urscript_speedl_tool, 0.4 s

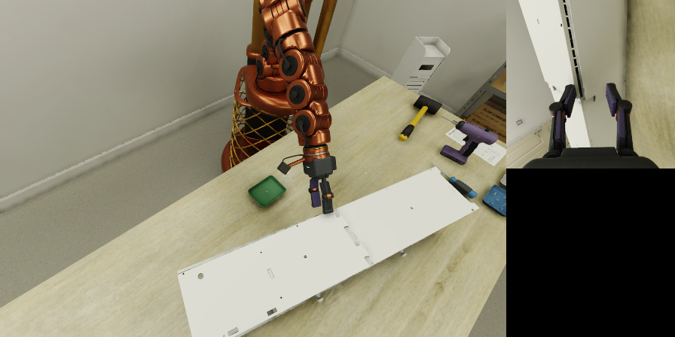R 218 571 299, 20 69 -69, -19 72 67, 49. Camera 1475, 5 81 58, 100 -6 0

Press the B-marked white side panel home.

speedl(in_tool([-0.003, -0.003, 0.008, 0.00, 0.00, 0.00]), a=5)
rq_move(128)
